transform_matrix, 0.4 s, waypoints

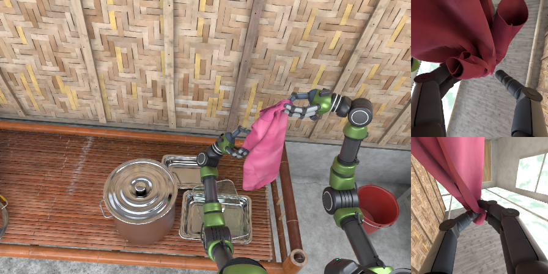R 600 95 939, -30 95 0, -95 -30 0, 0, tips 0 -4 145, 12 3 146, -12 4 148. L 653 183 666, -41 -53 74, 91 -17 38, 58, tips 0 38 146, 12 -37 146, -12 -37 146. Camera -176 384 1783, 60 -3 -80, 4 -100 7
right matrix: -0.001 -0.953 -0.304 0.600 -0.003 -0.304 0.953 0.095 -1.000 0.002 -0.003 0.939; gripper: 0.000; thumb: 0.000 -0.004 0.145; index: 0.012 0.003 0.146; middle: -0.012 0.004 0.148
left matrix: 0.073 0.910 -0.409 0.653 -0.829 -0.173 -0.531 0.183 -0.554 0.378 0.742 0.666; gripper: 0.058; thumb: 0.000 0.038 0.146; index: 0.012 -0.037 0.146; middle: -0.012 -0.037 0.146

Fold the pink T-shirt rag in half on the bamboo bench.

right matrix: -0.001 -0.953 -0.303 0.599 -0.002 -0.303 0.953 0.095 -1.000 0.001 -0.002 0.939; thumb: 0.000 0.026 0.126; index: 0.012 -0.018 0.134; middle: -0.012 -0.021 0.133
left matrix: 0.039 0.922 -0.384 0.651 -0.820 -0.190 -0.541 0.182 -0.572 0.336 0.748 0.660; gripper: 0.042; thumb: 0.000 0.029 0.146; index: 0.012 -0.028 0.146; middle: -0.012 -0.029 0.146
